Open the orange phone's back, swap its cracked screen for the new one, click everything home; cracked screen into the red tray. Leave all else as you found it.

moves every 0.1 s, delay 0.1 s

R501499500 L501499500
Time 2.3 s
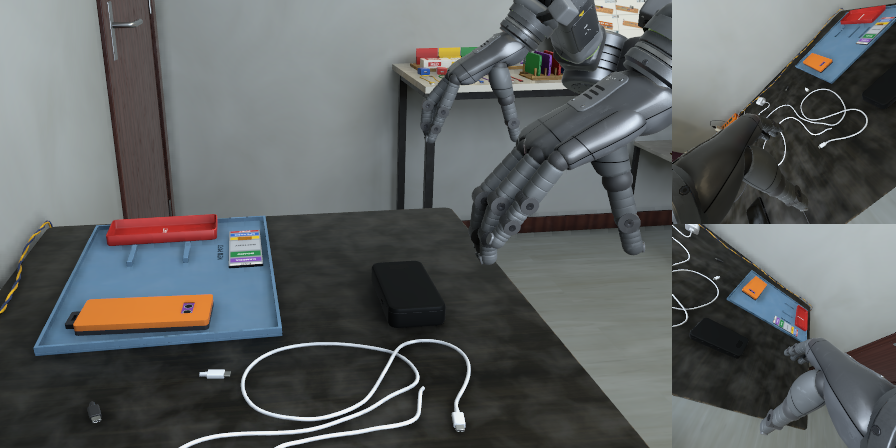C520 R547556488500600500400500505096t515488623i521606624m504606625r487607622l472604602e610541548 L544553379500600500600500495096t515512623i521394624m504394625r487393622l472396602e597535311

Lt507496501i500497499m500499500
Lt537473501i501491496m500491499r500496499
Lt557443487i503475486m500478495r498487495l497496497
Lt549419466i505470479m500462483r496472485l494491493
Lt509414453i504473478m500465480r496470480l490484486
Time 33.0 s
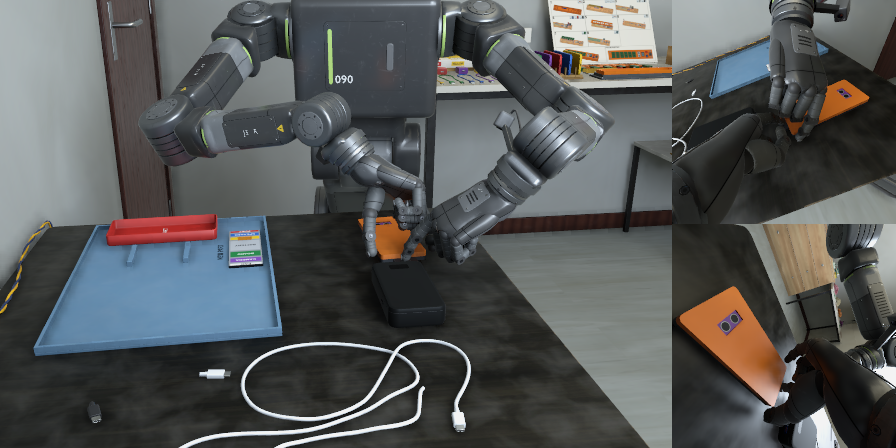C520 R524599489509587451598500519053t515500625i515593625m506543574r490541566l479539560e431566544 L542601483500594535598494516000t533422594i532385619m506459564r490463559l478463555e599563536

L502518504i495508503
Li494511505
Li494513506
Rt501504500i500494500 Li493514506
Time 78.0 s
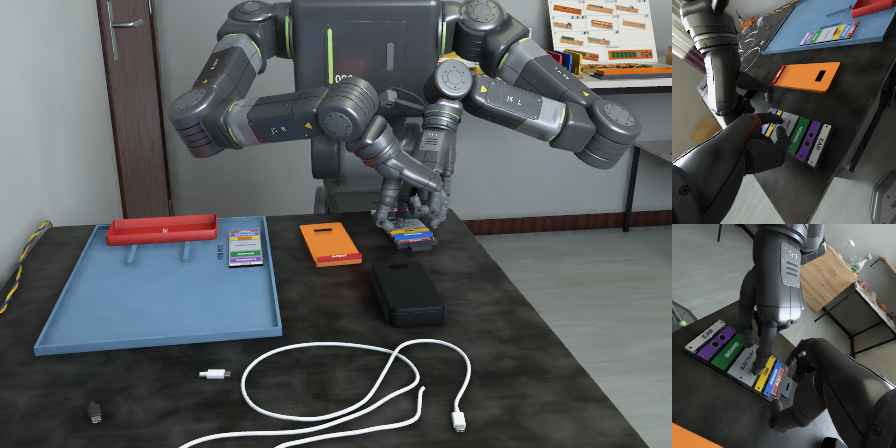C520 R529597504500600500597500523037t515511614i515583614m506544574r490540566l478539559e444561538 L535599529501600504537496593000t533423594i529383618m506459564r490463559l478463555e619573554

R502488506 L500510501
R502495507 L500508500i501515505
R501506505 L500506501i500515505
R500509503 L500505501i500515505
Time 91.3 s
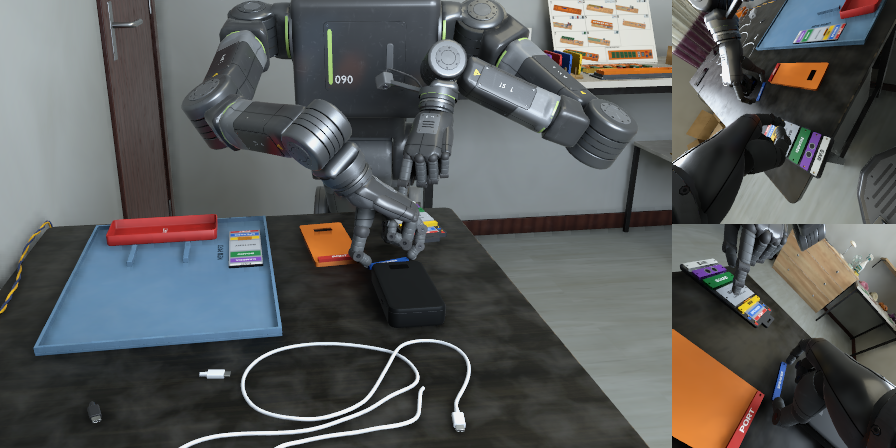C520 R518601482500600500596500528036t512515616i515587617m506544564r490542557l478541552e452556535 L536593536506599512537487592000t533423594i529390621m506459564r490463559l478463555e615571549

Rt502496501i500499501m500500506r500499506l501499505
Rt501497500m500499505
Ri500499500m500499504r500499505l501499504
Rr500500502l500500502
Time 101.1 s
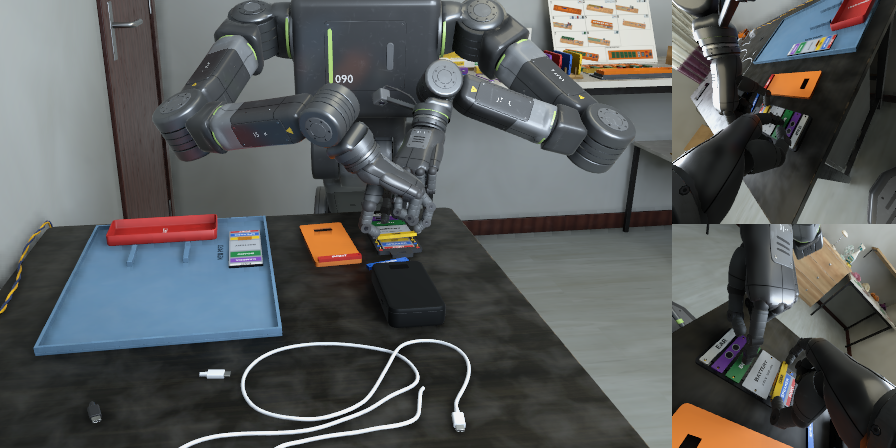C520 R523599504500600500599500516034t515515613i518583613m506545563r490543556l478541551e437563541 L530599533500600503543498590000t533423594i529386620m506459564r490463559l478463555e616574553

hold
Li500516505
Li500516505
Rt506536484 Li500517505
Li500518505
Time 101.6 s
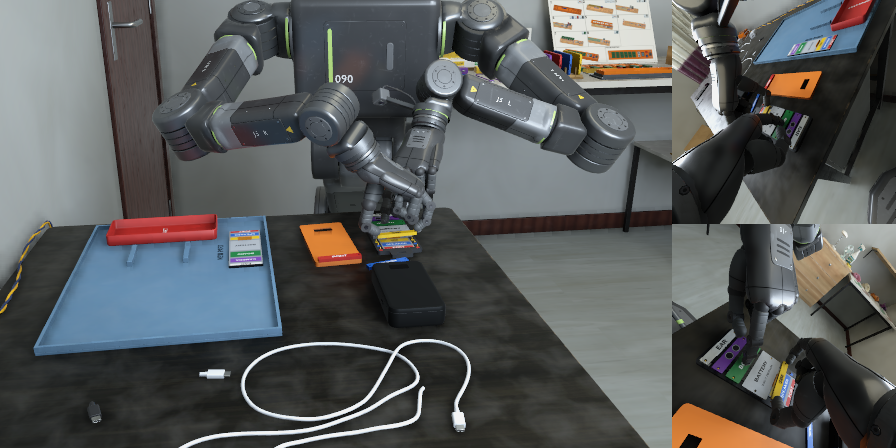C520 R523599504500600500599500516034t515515613i518583613m506545563r490543556l478542551e437563541 L530599533500600503543498590000t533423594i529387620m506459564r490463559l478463555e616574553

R499499500
Li500519505
hold
Li499519506
Li499520506
R499500499
R499500498
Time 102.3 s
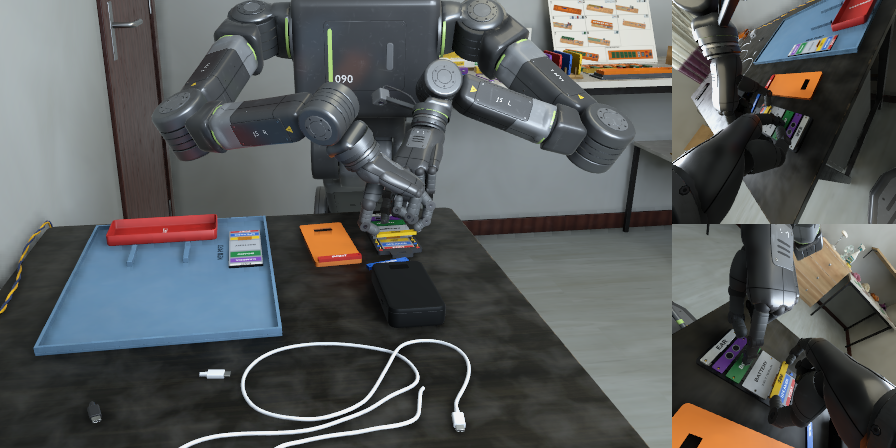C520 R522599504500600500599500516034t518515613i517583613m506545563r490543556l478542551e437563541 L530599533500600503543498590000t533423594i529388621m506459564r490463559l478463555e616574552

Li499521505
hold
R500499500 Li499522505
hold
R496495499
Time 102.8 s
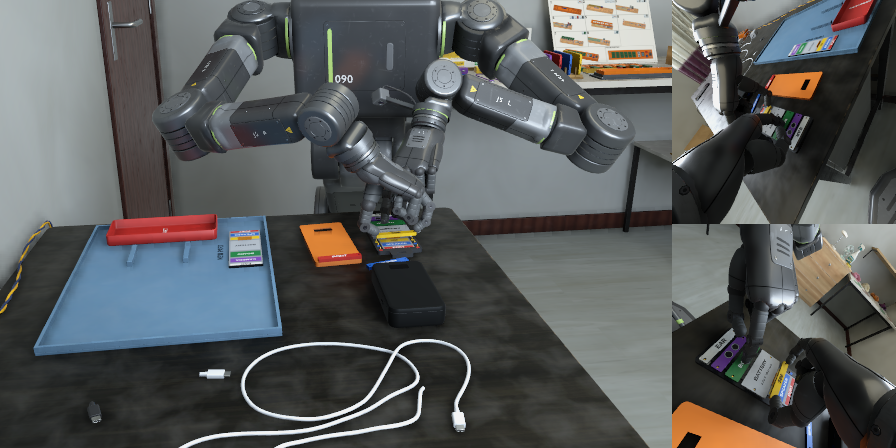C520 R522599503500600500599500516034t518515613i517583613m506545563r490543556l478542551e438563541 L530599533500600503543498590000t533423594i529389621m506459564r490463559l478463555e616574552

R490487496 Li498522506
R478484489500499500500
R464490481500498500500e484489501
R454497475500498500500e482491503 Li498523506
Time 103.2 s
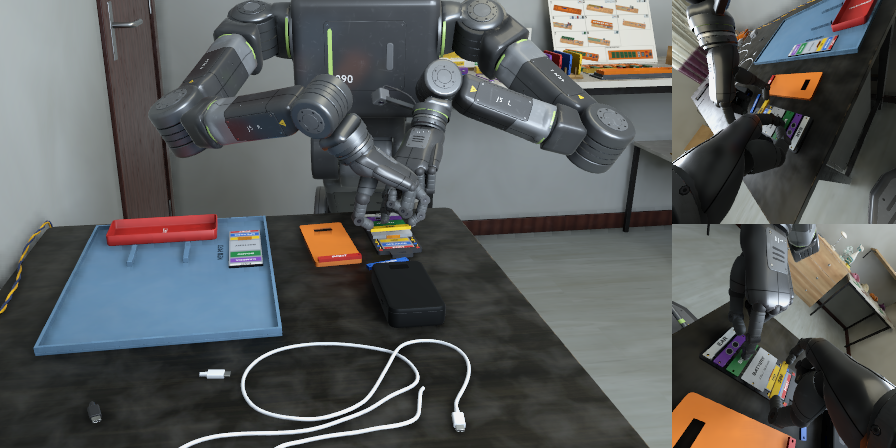C520 R519595501500600500599500517034t518515613i517583613m506545563r490543556l478542551e436561540 L530599533500600503543498590000t533423594i529389621m506459564r490463559l478463555e616574552

R451501474501498500500e484493503
R461504480501498500500e490497503
R476511488e495501503
R489513495500499500500 Li499523505
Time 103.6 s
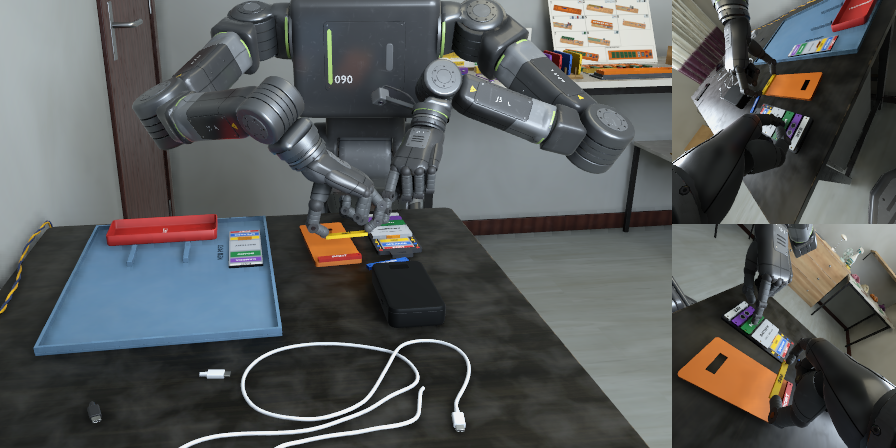C520 R501595492500600500598500520034t518515613i517583613m506545563r490543556l478542551e430558541 L529599533500600502543498590000t533423594i529389621m506459564r490463559l478463555e616574552

R497509499
Rt502536483
R500500500 Li498523505
Li498524505
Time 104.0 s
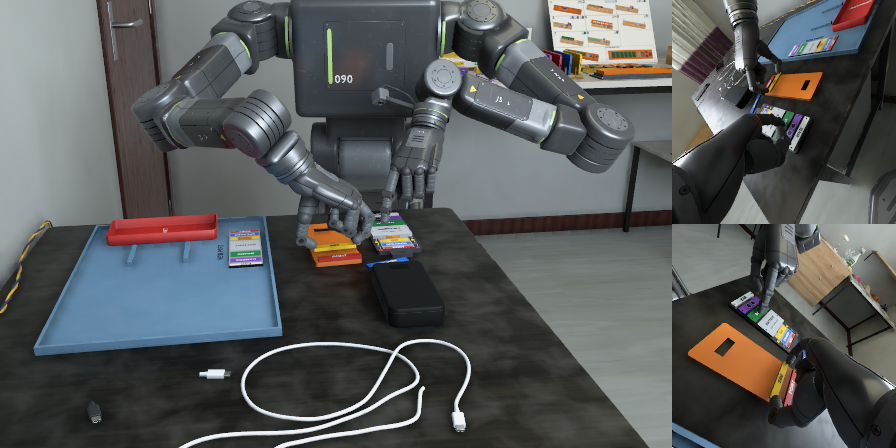C520 R498599490500600501598500520034t518515613i517583613m506545563r490543556l478542551e429559542 L529599532500600502543498590000t533423594i529389621m506459564r490463559l478463555e616574552

Rt501529490i503468488
Rt500510498i500488498
Rt500500501i500501501
Rt501499502i501502502
Rt501499504i501503504
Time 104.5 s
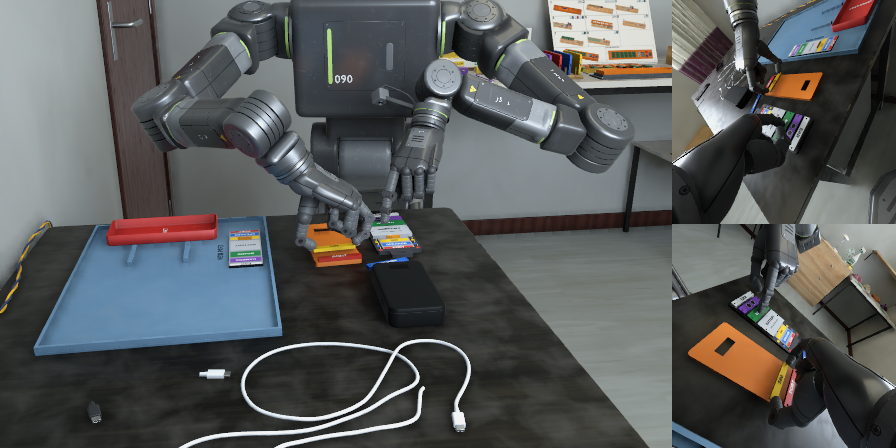C520 R498599490500600500598500520035t517514613i516583613m506545563r490543556l478542551e429559542 L529599532500600502543498590000t533423594i529390621m506459564r490463559l478463555e616574552

Rt500498502i500503504m500499502r500499502l500499501
Rt499497501i499501503m500499506r500500504l500499503
Rt498497500i498500501m500498507r500499504l501498506
Rt498497500m500500506r500498507l501499503
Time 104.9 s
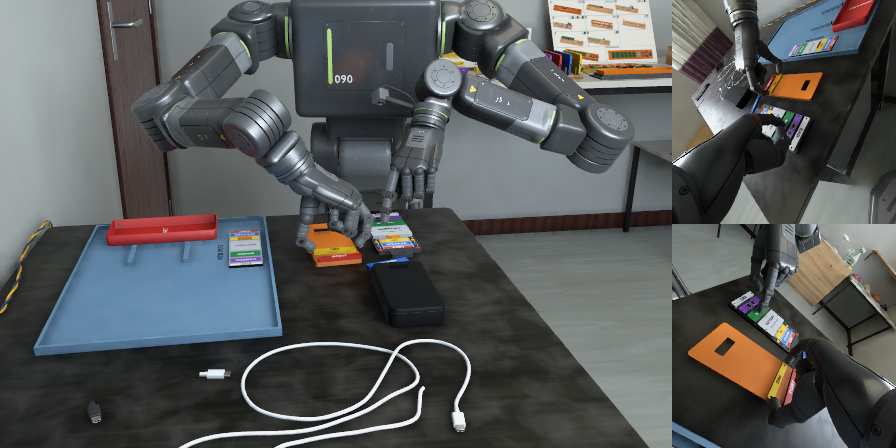C520 R498599490500600500598500520038t518512616i517586618m506544565r490542558l478541552e429559542 L529599532500600502543498590000t533423594i529390621m506459564r490463559l478463555e616574552

Rt498498500i499499500m500500505l500500502
Rt499498500m500501504r500499504l501499503 Li498524504
Rr500500502
Rl501499503
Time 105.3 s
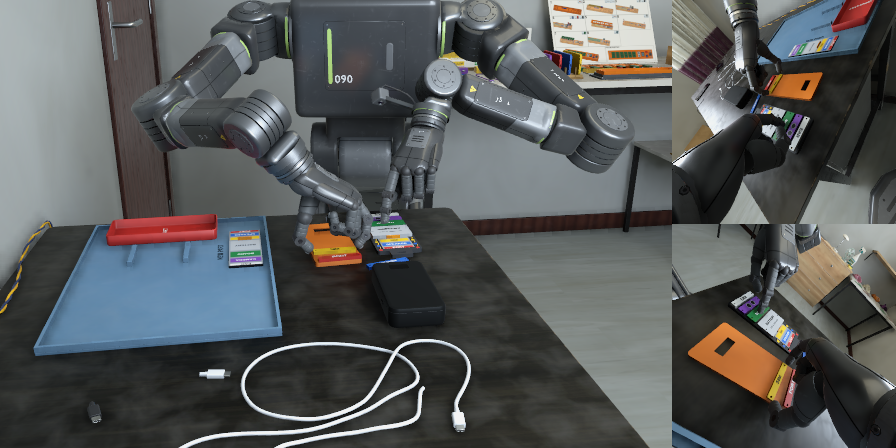C520 R498599490500600500598500520040t515509617i515585618m506543573r490540565l478540556e429559542 L529599532500600502543498590000t533423594i529390621m506459564r490463559l478463555e616574552

Li498525505
R504496503t500502500i500498500l500500501
R510491508500501500500t500510499i500490499m500500499r500500498l500500499
R521489516t500503500i500497500m499500500r500501500l500500501
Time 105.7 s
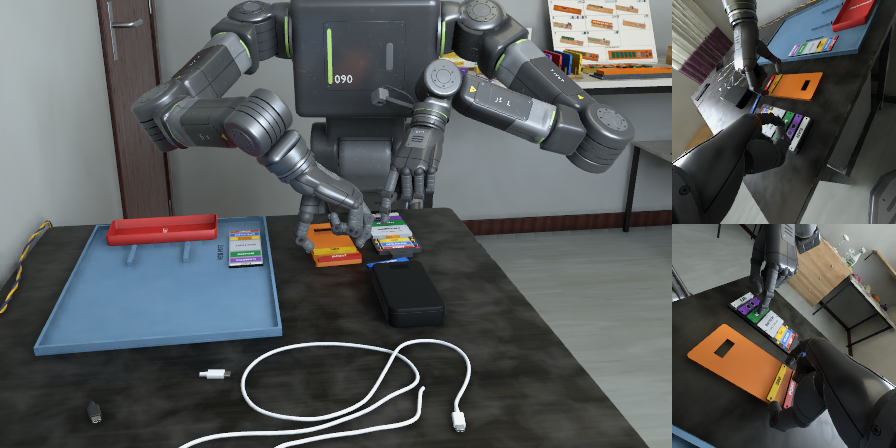C520 R499598491500600501598500520039t515510617i515584618m506544574r490540566l479539559e429559542 L529599532500600503543498590000t533423594i529390621m506459564r490463559l478463555e616574552

R533493524500502500500t501510499i501490499m500500498r500500498l500500499 Li498525506
R541497530500503500500t501515497i502485496m500500497r500500497l500500497
R541499531500504500500t501518496i502483495r500500497l501500497 Li498526506
R535500527t501511497i501491497m500500497r500500497l501501497
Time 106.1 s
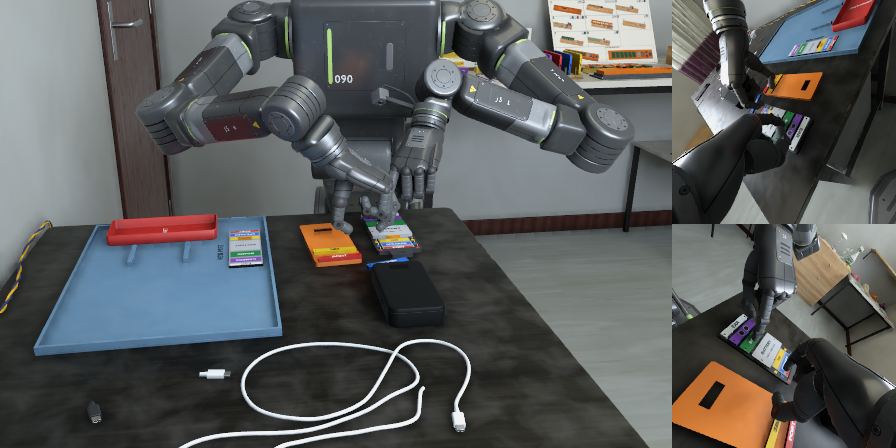C520 R512596501500600500599500517016t516525615i517568615m506544571r490540563l479539557e431561542 L529599532500600503543498590000t533423594i529390621m506459564r490463559l478463555e616574552

R526502520500502500500t500491495i499508494m500500503r500500502l500500502
R515502512t500485494i499515494m500500502r500501503
R506502506t498481502i498518503m500500504l500500504e500500499
Rr500500502l500500502
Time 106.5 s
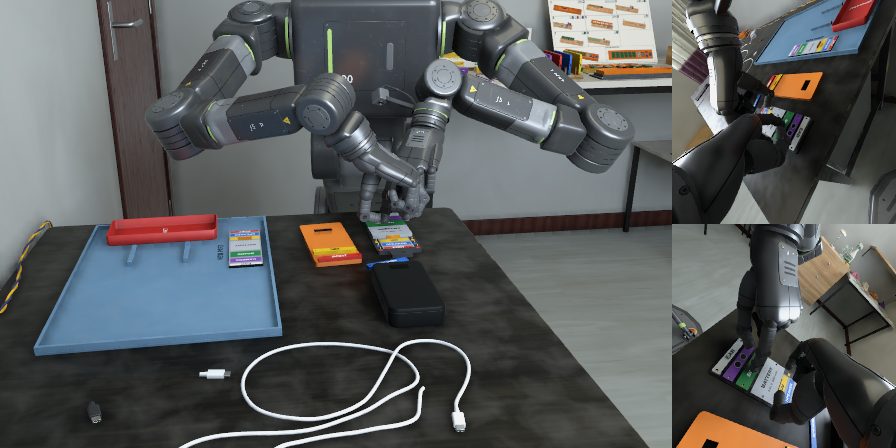C520 R522596508500600500599500514025t516519609i516575608m506544572r490541564l479539558e434563541 L529599532500600502543498590000t533423594i529390621m506459564r490463559l478463555e616574552

Rt499494504
Rt499498501
hold
Rt501500500 Li497527505
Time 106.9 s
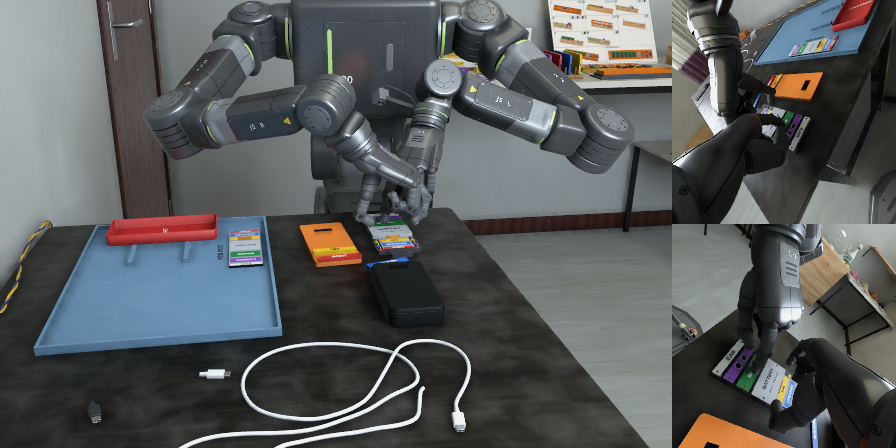C520 R522597508500600500599500514038t515511613i515583615m506544574r490540566l479539560e434563541 L529599532500600502543498590000t533423594i529390621m506459564r490463559l478463555e616574552

Rt501500500
R500500500
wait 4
R499503501
R499506502
R499508502
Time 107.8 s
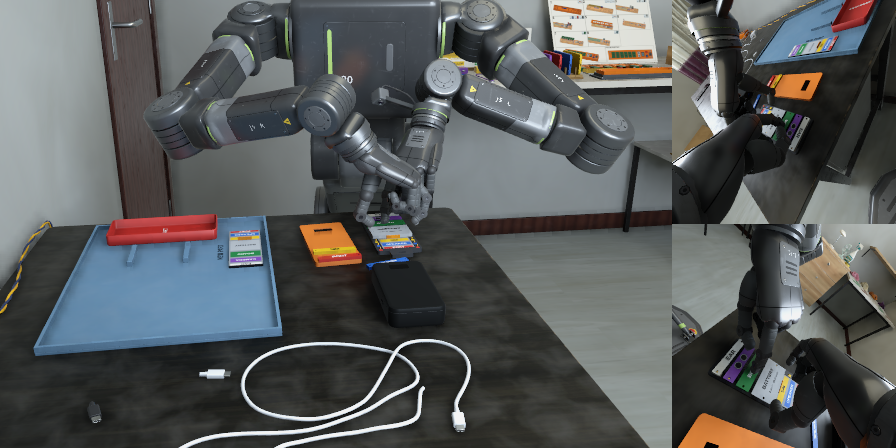C520 R522597508500600500599500514038t515511614i515583615m506544574r490540566l479539560e434563541 L529599532499600502543498590000t533423594i529390621m506459564r490463559l478463555e616574552

R500507501500500499500
R500507500
R500506500
hold
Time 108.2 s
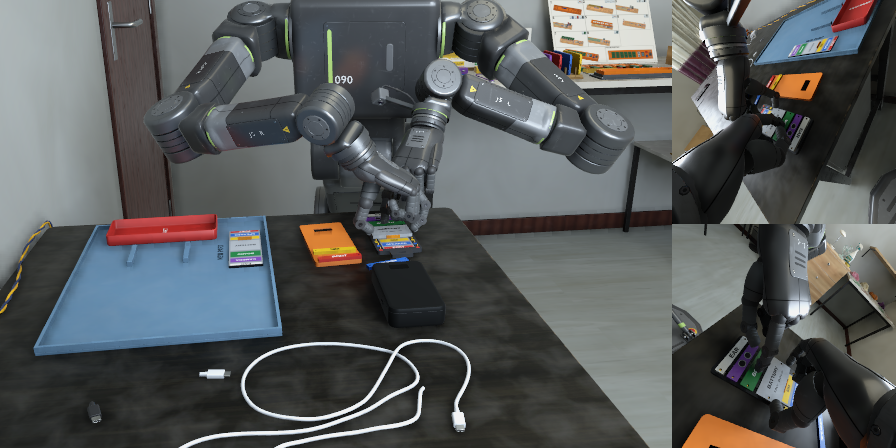C520 R522600509501600500599499514038t515511614i515583615m506544574r490540566l479539560e434565542 L529599532499600502543498590000t533423594i529390621m506459564r490463559l478463555e616574552

R500503500i500497496
R500504500i501495493
R500505500t500506499i501495500m500500499l500500499 Li498527506
R500505501m500500498r500500499
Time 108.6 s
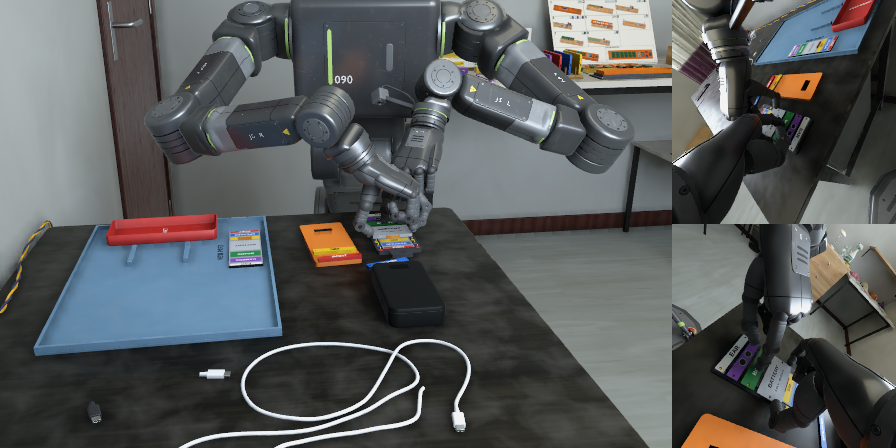C520 R522601509501600500599499514036t516511613i515580610m506544574r490540566l479539560e434565542 L529599532500600502543498590000t533423594i529390621m506459564r490463559l478463555e616574552

R500506501r500500498l500500498
R499509501t500506498i500498500m500500498
Rt500507498
R499507500 Li498526505
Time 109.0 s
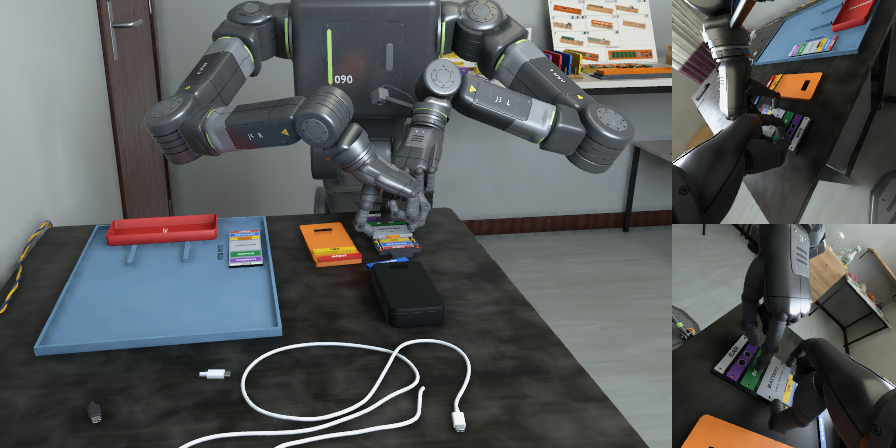C520 R522601509502600500599498514035t515511612i516578611m506544572r490540564l478539558e433565543 L529599533500600502543498590000t533423594i529390622m506459564r490463559l478463555e616574552

R499504500
R500502500
R500500501
R500499501
R500498500
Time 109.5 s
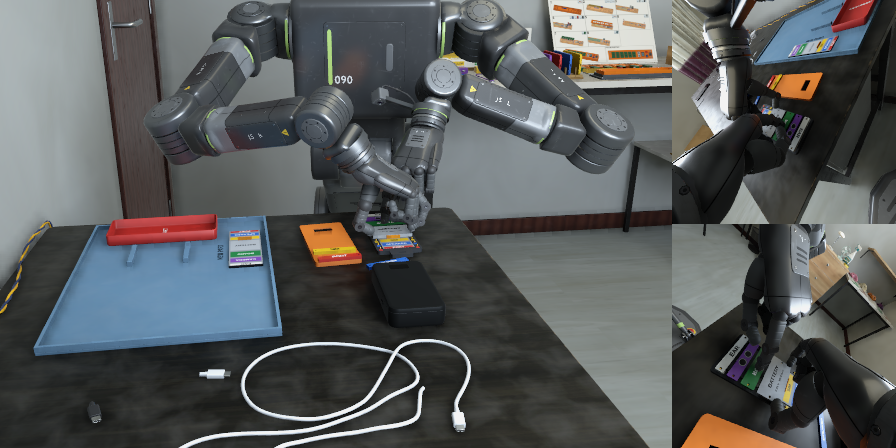C520 R522601509501600500599499514035t515512612i515579611m506544571r490540564l478539558e433565543 L529599532499600502543498590000t533423594i529390622m506459564r490463559l478463555e616574552

R500498500 Li499526504
Rt500507498i501495499m500500499r500500499l501501499
R501498501t500508498i500496499
Rt500508498i500496499
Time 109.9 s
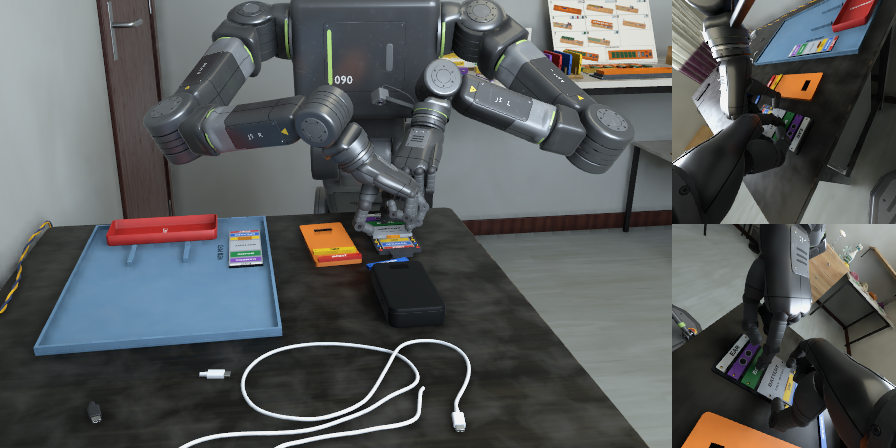C520 R521601509501600500599499514032t516513611i516575611m506544571r490540563l479540557e433565542 L529599532499600502543498590000t533423594i529391621m506459564r490463559l478463555e616574552

Rt500509498m500500499r500501499l500500499
Rt500509498i500497500 Li498526505
Rt501502495i500504497m500500504r500500502l500499503
Rt501502495i500505497r500499503l500499503
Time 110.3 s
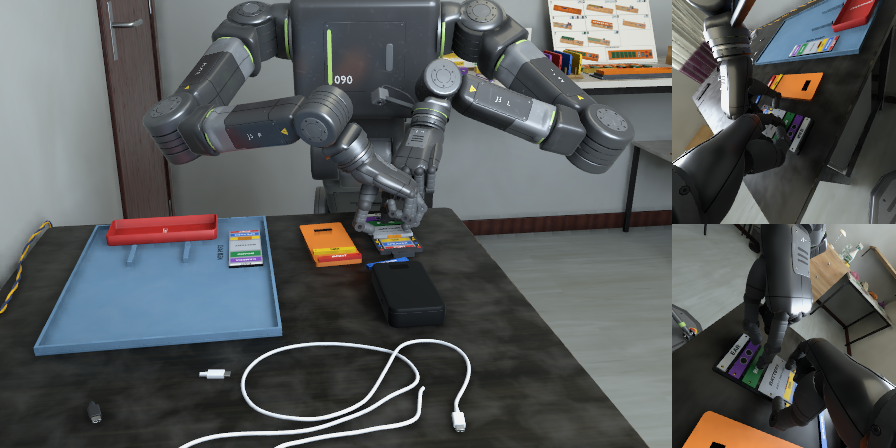C520 R521601509500600500599499514028t515515611i516572610m506544570r490541562l479540556e433565543 L529598532500600502543498590000t533423594i529391621m506459564r490463559l478463555e616574552

Rt501503495
Rt500500499r500500502l500500501 Li498525505
Rt500499500 L500499500500500500500
Li498525505
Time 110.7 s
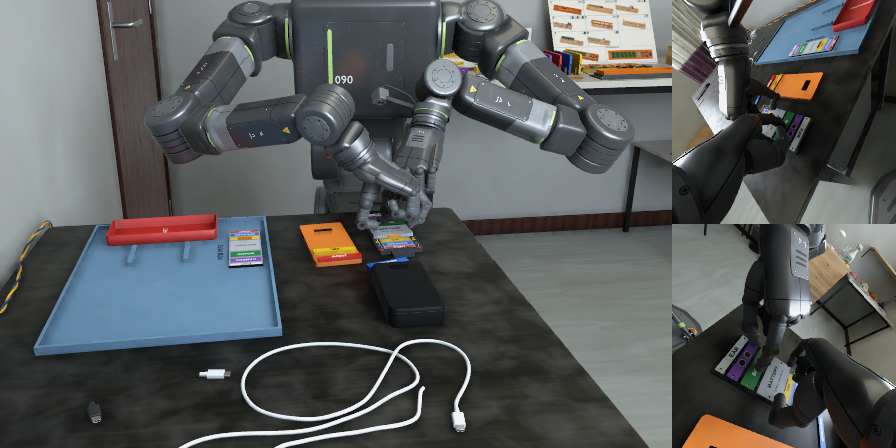C520 R522600509501600500599499514028t516518606i516577607m506544574r491540566l479539559e434565542 L529598532499600502543498590000t533423594i529392622m506459564r490463559l478463555e616574552

Li497521503
Li499504501
L500504503i499501500
Li499502500
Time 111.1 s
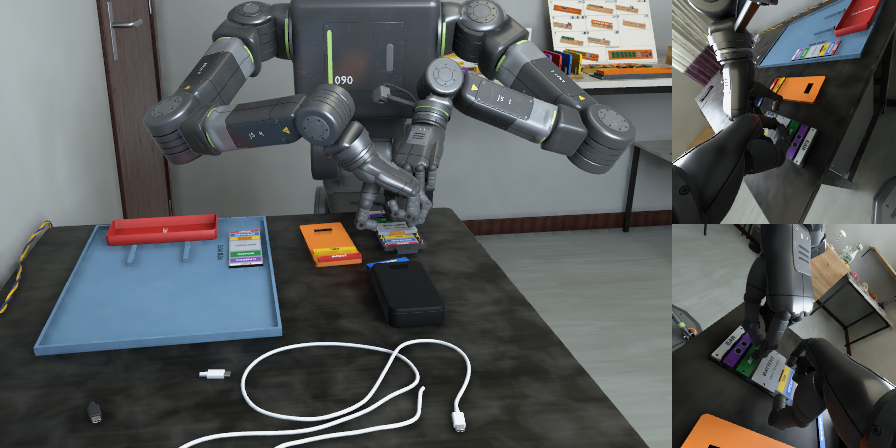C520 R522600509501600500599499514029t516517607i516577607m506544574r491540566l479539560e433565542 L529597532498600500543501590000t533423594i527410626m506459564r490463559l478463555e616574552

R499496501t499494507i499506507 L500501502i500497500
R499491501 L500495502i500495500
R499489501 L500488501i500493499
R499493501 L499483501i501489497
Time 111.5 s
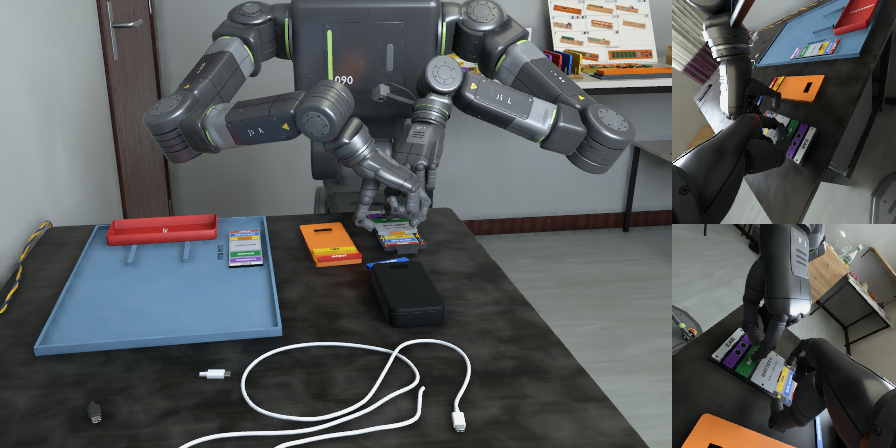C520 R522598509501600500599499514037t515511613i515583614m506544574r491540566l479539560e433564542 L529596532499600502543499590000t533423594i527405626m506459564r490463559l478463555e615574552

R499497501500500501500 L500488501502501498500i501488496
L500497501505502496500i501490497
L500503501507502495500
L500504501506502495500
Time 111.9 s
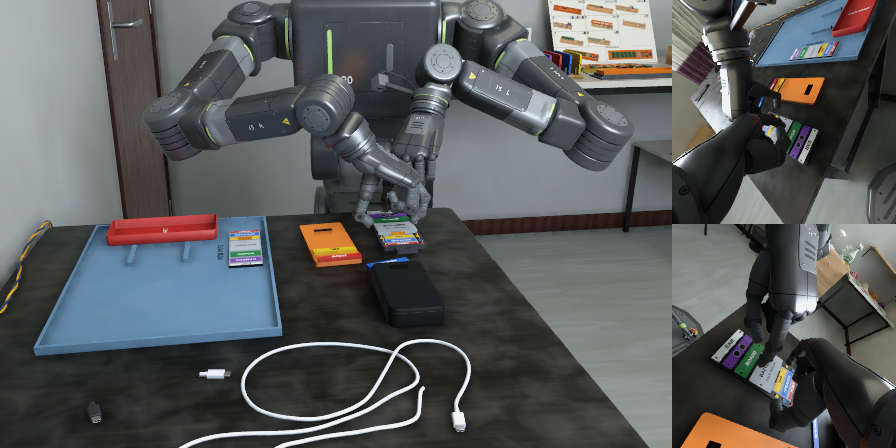C520 R521597509500600500599500514038t515511614i515583614m506544574r491540566l479539560e433563542 L530593532502600506544493589000t533423594i528392622m506459564r490463559l478463555e613572548

L500505501504501496500
L500507501
L500508501
L500509501
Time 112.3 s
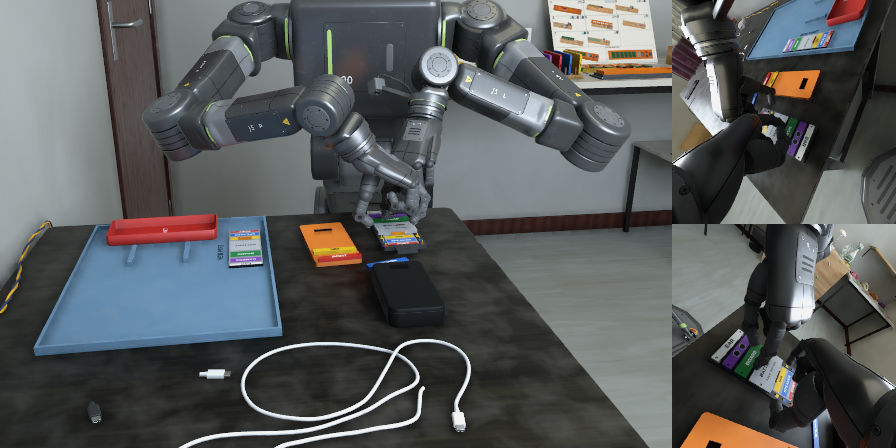C520 R521597509500600500599500514038t515511614i515583614m506544574r491540566l479539560e433563542 L530595533507599511545487588000t533423594i529391622m506459564r490463559l478463555e612572547

L500510501
L501511503
L502514504i501499499
L502517504
